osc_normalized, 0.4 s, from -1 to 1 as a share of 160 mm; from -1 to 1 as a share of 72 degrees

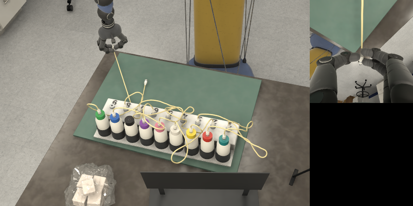R 572 -530 85, -13 -5 -99, 33 -94 0, 2, tips 0 -14 160, 15 8 161, -15 13 161. Base. Camera 2119 -39 1548, -63 -13 -77, -10 99 -8

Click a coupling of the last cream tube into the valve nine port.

[-0.325, -0.120, 0.032, 0.000, 0.000, 0.000, 1.00, 0.000, 0.000, 0.000, 0.000, 0.000, 0.000, 0.000, 0.000, 0.000, -0.002, -0.001, -0.001]
